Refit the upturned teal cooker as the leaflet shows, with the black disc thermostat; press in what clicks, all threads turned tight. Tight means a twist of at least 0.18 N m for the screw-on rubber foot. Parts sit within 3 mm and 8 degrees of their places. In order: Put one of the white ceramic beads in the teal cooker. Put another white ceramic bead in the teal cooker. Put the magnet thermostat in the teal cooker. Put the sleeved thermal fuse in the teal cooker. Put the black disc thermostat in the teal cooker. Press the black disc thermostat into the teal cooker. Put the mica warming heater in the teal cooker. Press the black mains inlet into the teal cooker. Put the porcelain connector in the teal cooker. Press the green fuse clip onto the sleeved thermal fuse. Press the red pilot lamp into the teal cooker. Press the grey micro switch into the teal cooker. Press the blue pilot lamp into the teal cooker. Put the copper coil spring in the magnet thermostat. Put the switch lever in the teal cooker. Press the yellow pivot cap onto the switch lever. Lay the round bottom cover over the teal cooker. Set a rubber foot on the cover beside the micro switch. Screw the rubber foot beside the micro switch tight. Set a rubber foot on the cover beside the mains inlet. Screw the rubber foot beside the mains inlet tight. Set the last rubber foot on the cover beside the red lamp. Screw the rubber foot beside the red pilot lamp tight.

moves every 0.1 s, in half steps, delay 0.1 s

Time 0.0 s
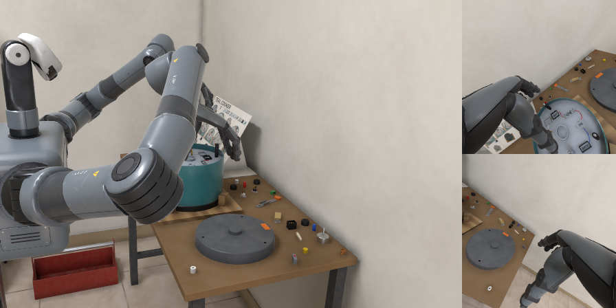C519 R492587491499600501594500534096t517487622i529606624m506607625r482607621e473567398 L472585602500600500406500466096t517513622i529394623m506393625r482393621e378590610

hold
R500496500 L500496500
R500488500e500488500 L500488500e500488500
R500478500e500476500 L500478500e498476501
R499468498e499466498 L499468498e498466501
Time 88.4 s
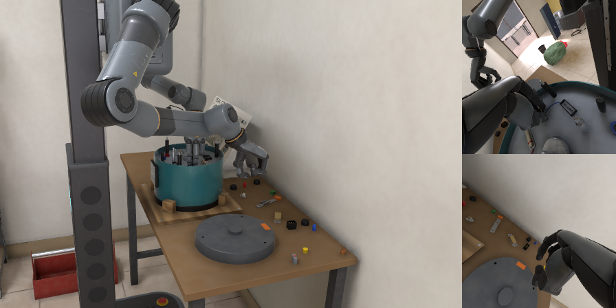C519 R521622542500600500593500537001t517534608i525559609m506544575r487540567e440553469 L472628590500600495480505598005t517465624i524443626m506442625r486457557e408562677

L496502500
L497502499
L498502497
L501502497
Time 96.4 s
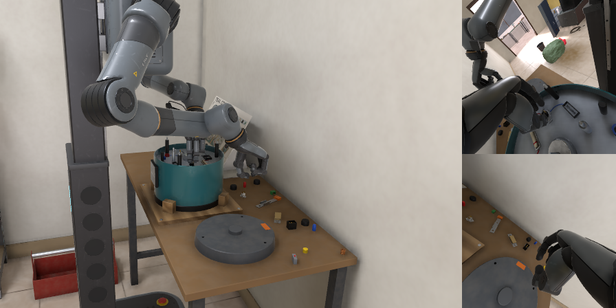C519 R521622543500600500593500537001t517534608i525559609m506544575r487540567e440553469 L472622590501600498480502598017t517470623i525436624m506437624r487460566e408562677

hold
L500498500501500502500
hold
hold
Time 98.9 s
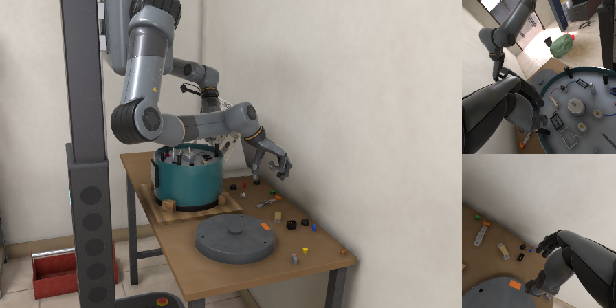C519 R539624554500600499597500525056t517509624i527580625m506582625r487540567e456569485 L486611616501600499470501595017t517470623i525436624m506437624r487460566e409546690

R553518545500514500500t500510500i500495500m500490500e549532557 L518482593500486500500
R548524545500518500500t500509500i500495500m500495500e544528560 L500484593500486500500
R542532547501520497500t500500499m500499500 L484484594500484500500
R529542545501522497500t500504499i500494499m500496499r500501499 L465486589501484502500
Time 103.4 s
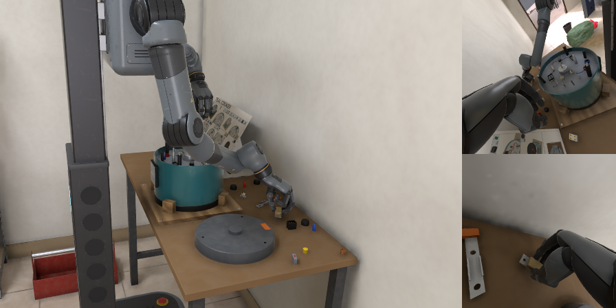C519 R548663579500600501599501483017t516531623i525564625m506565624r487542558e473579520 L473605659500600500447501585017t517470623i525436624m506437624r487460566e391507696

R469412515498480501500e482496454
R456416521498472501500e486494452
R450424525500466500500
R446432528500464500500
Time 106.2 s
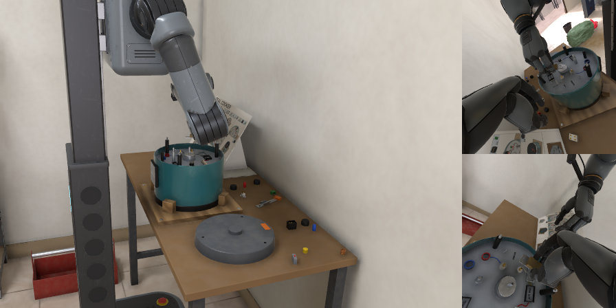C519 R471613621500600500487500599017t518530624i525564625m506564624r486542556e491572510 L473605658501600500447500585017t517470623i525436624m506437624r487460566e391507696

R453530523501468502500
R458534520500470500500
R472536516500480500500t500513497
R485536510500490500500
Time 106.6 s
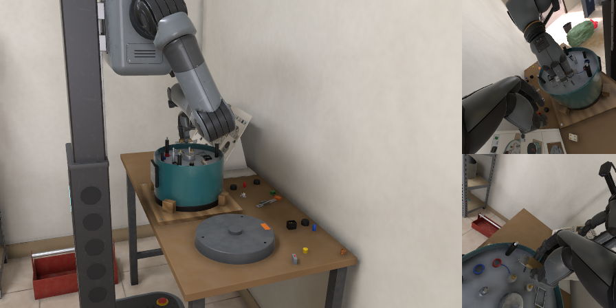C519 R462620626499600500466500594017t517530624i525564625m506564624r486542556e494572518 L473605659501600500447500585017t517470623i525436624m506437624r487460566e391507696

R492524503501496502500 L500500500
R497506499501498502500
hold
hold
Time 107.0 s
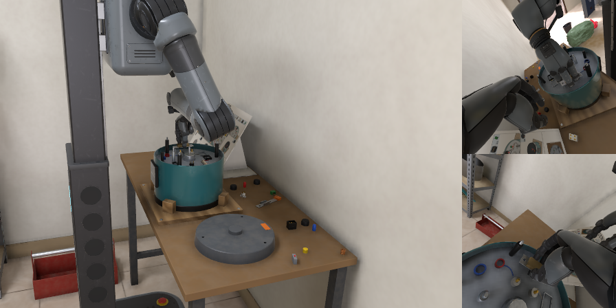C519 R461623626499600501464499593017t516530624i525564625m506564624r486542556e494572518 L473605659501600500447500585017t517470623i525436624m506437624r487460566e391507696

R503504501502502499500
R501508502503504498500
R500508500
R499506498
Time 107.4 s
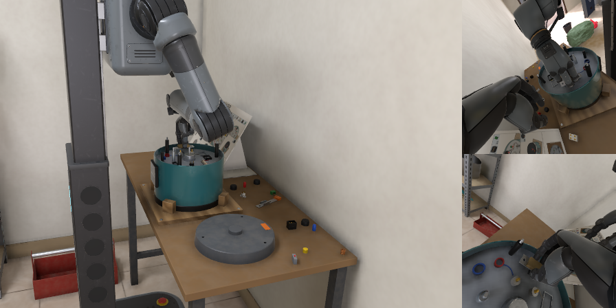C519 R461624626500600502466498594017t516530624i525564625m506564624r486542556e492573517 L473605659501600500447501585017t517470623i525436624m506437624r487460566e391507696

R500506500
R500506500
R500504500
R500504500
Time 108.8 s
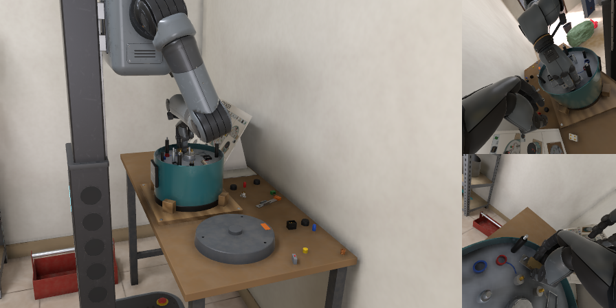C519 R461628626500600502466498594017t517530624i525564625m506564624r486542556e491573518 L473605659501600500447501585017t517470623i525436624m506437624r487460566e391507696

Rt501503499i500498499m500499499
Rt500499500i500501500m500501500
R500500500t500499500i500501500m500501500
Rt500498500i500502500m500502500
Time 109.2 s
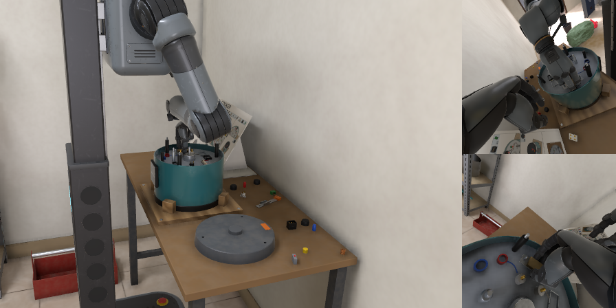C519 R461629626500600502466498594020t517529624i525565625m506566624r486542556e491573517 L473605659501600500447501585017t517470623i525436624m506437624r487460566e391507696

Rt500498500i500502500m500502500
R500498500
R500484500m500499500r500499503
R500470500t500499500m500499500
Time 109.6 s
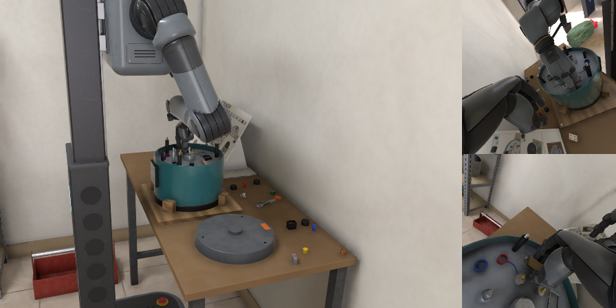C519 R461628626500600502466498594024t517527624i525567625m506568624r486542556e491573517 L473605659501600500447501585017t517470623i525436624m506437624r487460566e391507696

R500464500498500501500r500499505
R500466500497500502500r500499505
R500478500r500499505
Rr500499504
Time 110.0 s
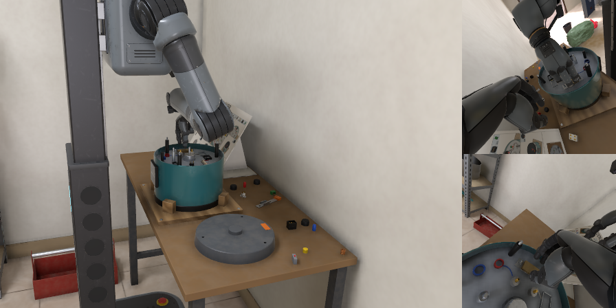C519 R461621626499600501466499594024t517526624i525567625m506567624r487541563e493572518 L473605659501600500447501585017t517470623i525436624m506437624r487460566e391507696

Rr500500503
hold
R502498499t500497500i500503500m500503500
R512486492500506500500t500494500i501506500m500507500
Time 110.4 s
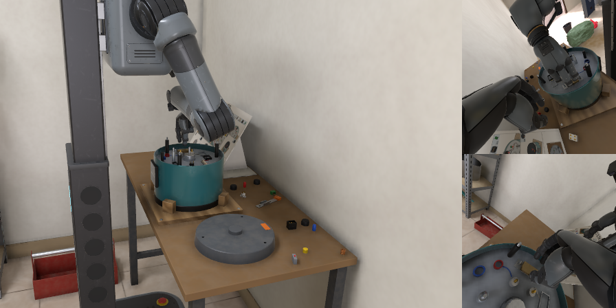C519 R461620626499600501466499594025t517526624i525568625m506567624r487540566e493572518 L473605659501600500447501585017t517470623i525436624m506437624r487460566e391507696

R525474484500512500500
R543468470500520500500
R559468459500528500500
R569474453500534500500
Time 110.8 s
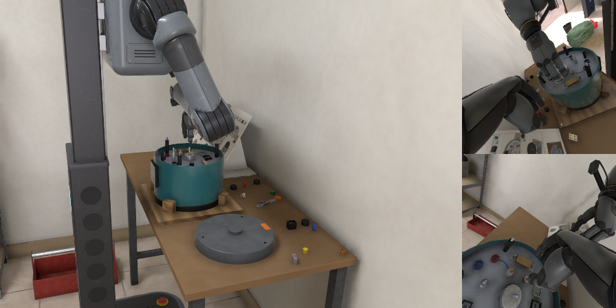C519 R469615621499600501477499597036t517521624i526573625m506573624r487541566e494571512 L473605659501600500447501585017t517470623i525436624m506437624r487460566e391507696

R573480450500536500500
R573484450498536501500
R574488452498536501500
R574496452500536500500
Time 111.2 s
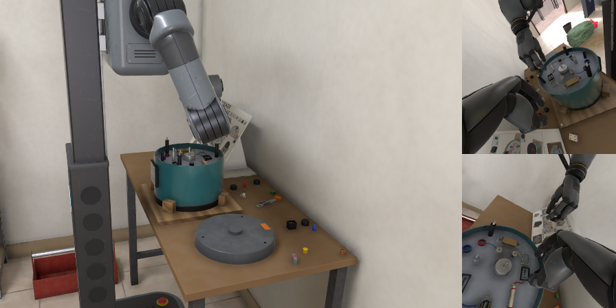C519 R487610609498600501508500600036t517521624i526573625m506573624r487541566e490567496 L473605659501600500447501585017t517470623i525436624m506437624r487460566e391507696

R574504452500536500500
R574512449499536498500
R573518450499534498500
R574524452500534500500
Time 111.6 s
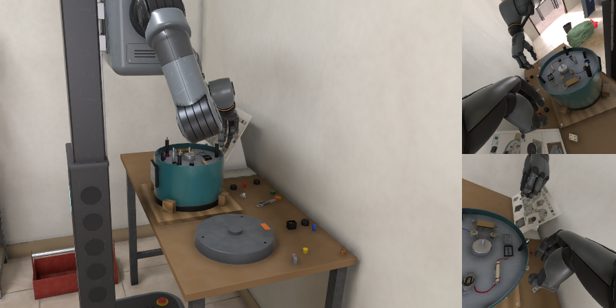C519 R503613597499600501535500594036t517521624i526573625m506573624r487541566e485564486 L473605658501600500447501585017t517470623i525436624m506437624r487460566e391507696

R576528451500536500500
R574530452499536498500
R574534452499536498500
R574538452500536500500
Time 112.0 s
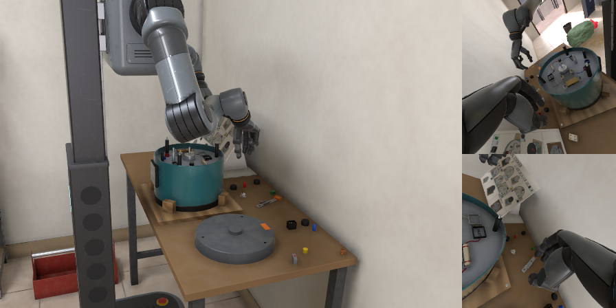C519 R520620586499600501559500581036t517521624i526573625m506573624r487541566e479563482 L473605659501600500447501585017t517470623i525436624m506437624r487460566e391507696

R573540450499536498500
R573544450499536498500e486508504
R574548452500534500500
R575552454500534500500
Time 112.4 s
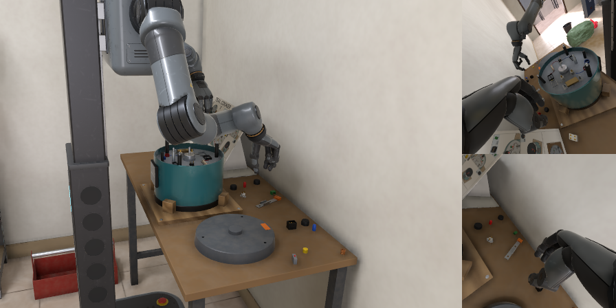C519 R536630575498600501579501562036t517521624i526573625m506573624r487541566e476565483 L473605659501600500447501585017t517470623i525436624m506437624r487460566e391507696

R570556454499534498500
R567562456499532498500
R562564460499530498500
R555564467501526497500
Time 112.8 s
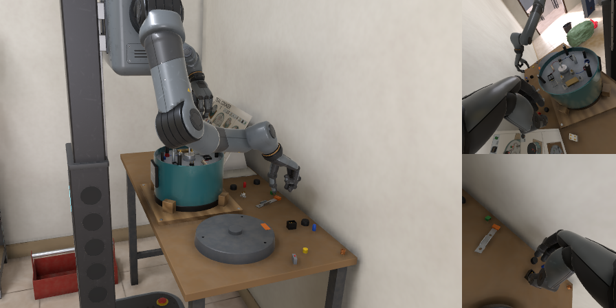C519 R551643564499600500591501540036t517521624i526573625m506573624r487541566e475570489 L473605659501600500447500585017t517470623i525436624m506437624r487460566e391507696

R545564473501520497500
R530554483499514498500
R516538492499508498500
R507520496
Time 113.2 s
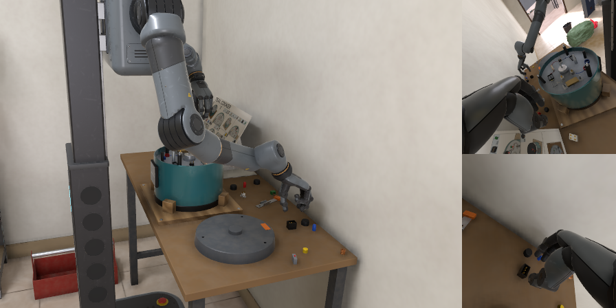C519 R558655560499600500596501530036t517521624i526573625m506573624r487541566e475573497 L473605659501600500447500585017t517470623i525436624m506437624r487460566e391507696

hold
R500500500500500500500
hold
hold
R500512504
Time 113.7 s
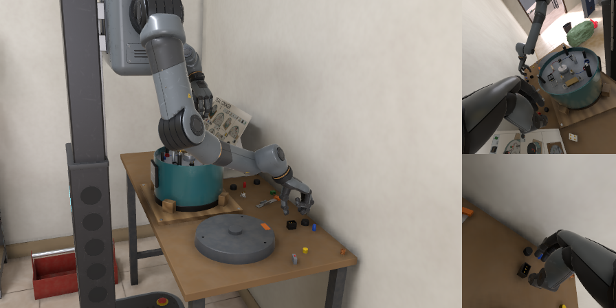C519 R558656560499600500596501529036t517521624i526573625m506573624r487541566e475574497 L473605658501600500447500585017t517470623i525436624m506437624r487460566e391507696

R498524508500502500500
R497534509
R497536509500502500500
R499532506
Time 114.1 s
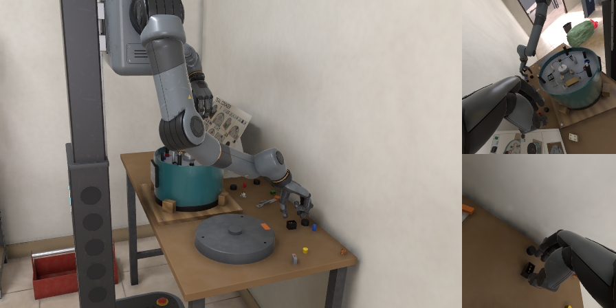C519 R558662561499600500596501528036t517521624i526573625m506573624r487541566e475576503 L473605659501600500447501585017t517470623i525436624m506437624r487460566e391507696

R501524502e506502513
R500516500
R502508499
R500504500
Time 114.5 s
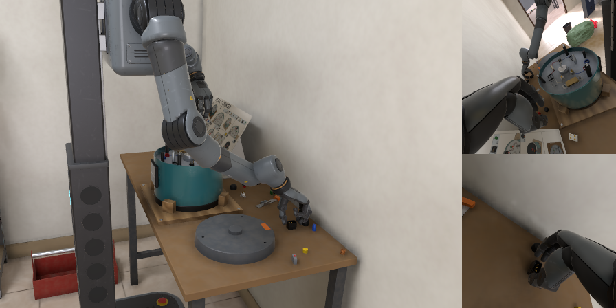C519 R558667562499600500596501528036t517521624i526573625m506573624r487541566e476576505 L473605659501600500447500585017t517470623i525436624m506437624r487460566e391507696

hold
hold
Rt500504500i500497500m500498500
Rt500506500i500495500m500496500
Ri500495500m500496500
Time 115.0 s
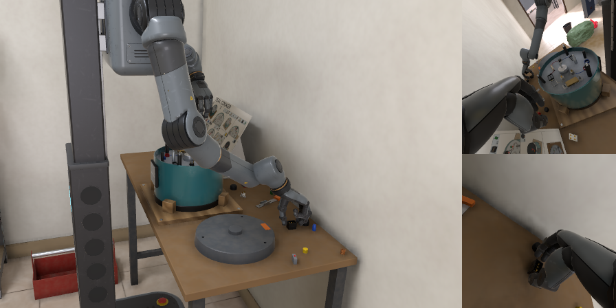C519 R558667562499600500596501528035t517521624i526573625m506573624r487541566e476576505 L473605659501600500447501585017t517470623i525436624m506437624r487460566e391507696

Rt500505500i500495500m500496500
Rt500504500i500495500m500496500
Rt500499500i500499500m500496500
Rt501504499i500498499m500499500
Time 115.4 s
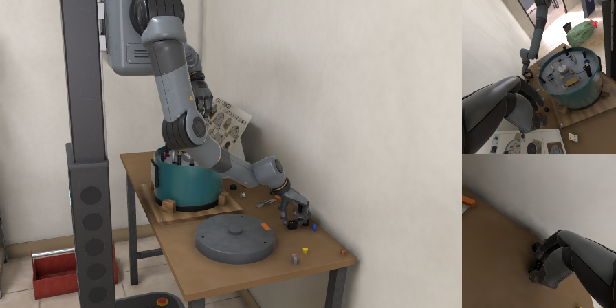C519 R558667562499600500596501528025t516526624i525567625m506568625r487541566e476576505 L473605659501600500447501585017t517470623i525436624m506437624r487460566e391507696

Rt501512497i500495499m500497499r500500498
Rt502519495i499491498m500494498r500500497
Rt502518495m500493497
Rt502518495i499489497m500491497r500500497
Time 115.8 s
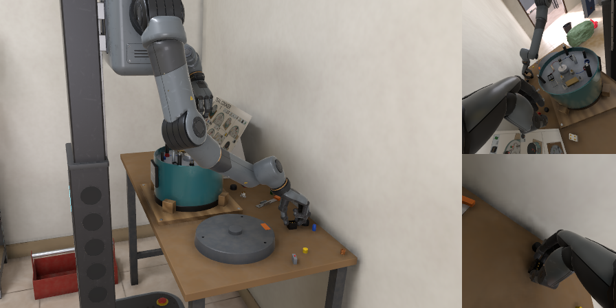C519 R558667562499600500596501528023t517528623i525567625m506568625r487541565e476576505 L473605659501600500447501585017t517470623i525436624m506437624r487460566e391507696

Rr500500497
hold
Rt502515496i499491498m500493498r500500497
Rt501513497i499492498m500495498
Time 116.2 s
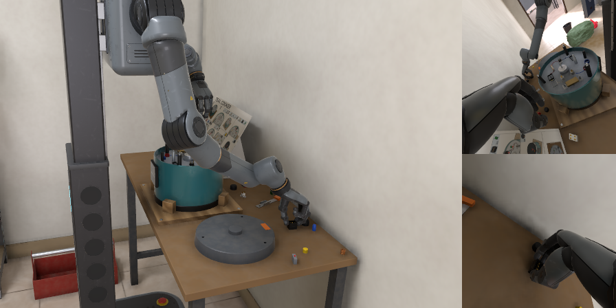C519 R558667562499600500596501528023t517528623i525567625m506567624r487541561e476576505 L473605659501600500447501585017t517470623i525436624m506437624r487460566e391507696

R500496500r500501497
R500480500
R497460499r500501498
R492436503500496500500
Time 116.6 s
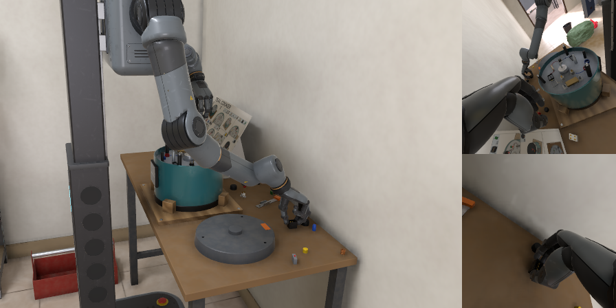C519 R558664562499600500596501528023t516527624i525567625m506567624r487542558e475575502 L473605659501600500447501585017t517470623i525436624m506437624r487460566e391507696

R485420510500490500500
R469416518500482500500t502514496m500494498r500501499
R456418528500474500500t502516496i499491498m500493498e507472445
R450426533500468500500t502518495i499490497m500492497r500501500
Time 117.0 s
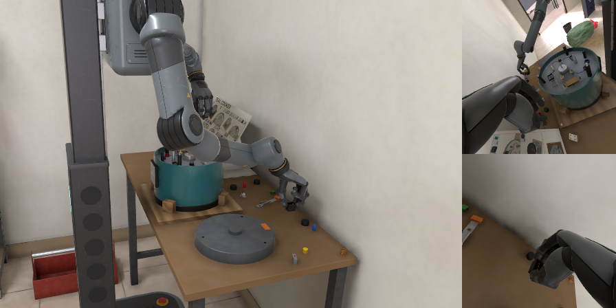C519 R553647565500600500593500537023t516528624i525567625m506567624r486542556e475571491 L473605658501600500447501585017t517470623i525436624m506437624r487460566e391508696

R448432534501466502500i499489497
R446440535501464502500
R445446536498464501500
R445450536498466501500
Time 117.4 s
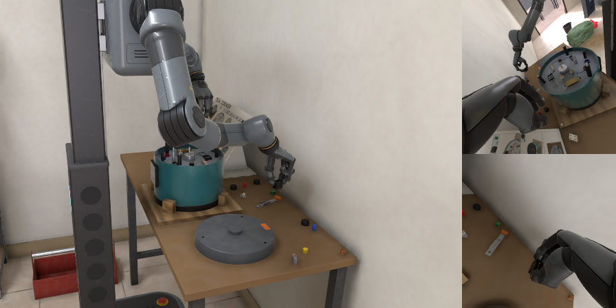C519 R541632573500600500580500561023t516528624i525567625m506567624r486543556e478564483 L473605658501600500447501585017t517470623i525436624m506437624r487460566e391507696

R446454535501466502500
R446458535501464502500
R447460536500464500500
R447462536500466500500
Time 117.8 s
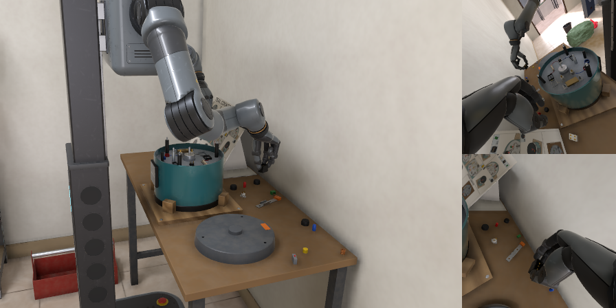C519 R529622581500600500560500580023t516528624i525567625m506567624r486543556e483560480 L473605659501600500447501585017t517470623i525436624m506437624r487460566e391507696

R446466535501466502500t502516496i499491498m500493498
R445468536501464502500t502514496i499492498m500494498
R447470536500464500500t502516496i499491498
R447472536500466500500t502514497i499492498
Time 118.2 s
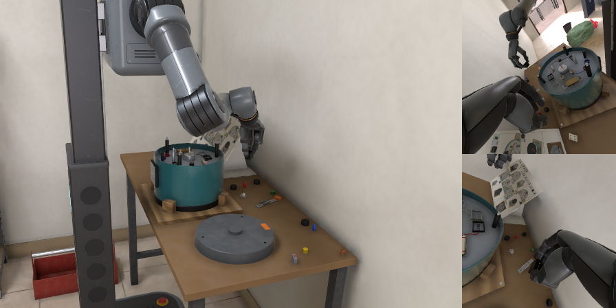C519 R517614590500600501537500593023t516528624i525567625m506567624r486543556e490557481 L473605659501600500447501585017t517470623i525436624m506437624r487460566e391507696

R446474535501466502500
R446476535501464502500t502513497m500495498e541488523
R447478536500464500500t502515496i499491498m500494498
R447482536498466501500t502517495i499490497m500493497
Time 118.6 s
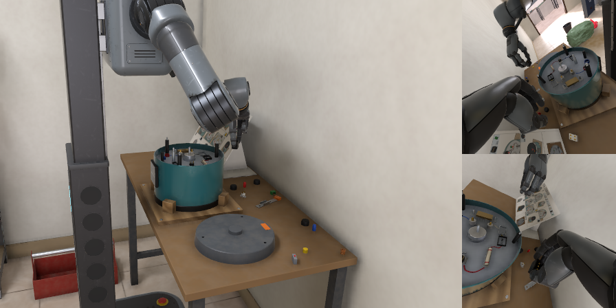C519 R505608598500600501510499599023t517528624i525567625m506567624r486543556e498555486 L473605658501600500447500585017t517470623i525436624m506437624r487460566e391507696

R446484538498466501500t502515496i499491498m500494498
R446488538501466502500t502514496
R446496535501466502500
R448512534500466500500t501513496i499492497m500495498
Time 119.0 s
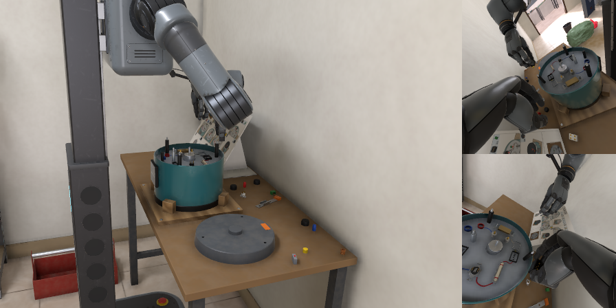C519 R495606605499600500487500599023t517528624i525567625m506567624r486543556e503556493 L473605659501600500447500585017t517470623i525436624m506437624r487460566e391507696

R451532534500466500500
R468556523501478502500t502514496m500494498
R484570513501490502500t502516496i499491498
R495562503500496500500t502518495i499490498m500493498
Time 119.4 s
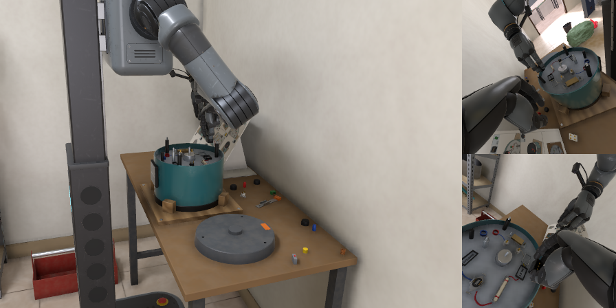C519 R484615613499600500464499593023t517527623i525567624m506567624r486543556e506560504 L473605659501600500447501585017t517470623i525436624m506437624r487460566e391507696

R499546498
R499524498t502515496
Rt502512497i499492498m500495498
hold
